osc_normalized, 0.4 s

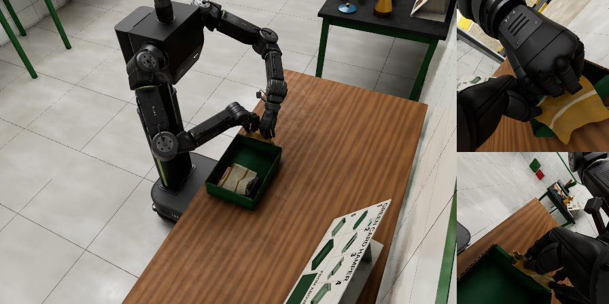R 420 -52 938, 9 2 -100, 0 100 2, 0, tips 12 28 105, 19 41 105, 4 42 106, -11 39 103, -23 40 92. L 499 -59 938, 7 -2 -100, 0 100 -2, 0, tips 13 -30 105, 19 -42 106, 4 -42 105, -11 -38 102, -23 -40 92. Base. Camera 924 -1051 2075, -35 56 -75, 89 46 -7

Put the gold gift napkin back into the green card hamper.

[0.001, -0.165, -0.127, 0.000, 0.000, 0.000, 1.00, 0.000, 0.000, 0.000, 0.000, 0.000, 0.000, 0.000, 0.000, 0.000, 0.000, 0.000, 0.000, 0.000, 0.000, 0.000, -0.003, -0.170, -0.126, 0.000, 0.000, 0.000, 1.00, 0.000, 0.000, 0.000, 0.000, 0.000, 0.000, 0.000, 0.000, 0.000, 0.000, 0.000, 0.000, 0.000, 0.000, 0.000, 0.000, 0.000, 0.000]
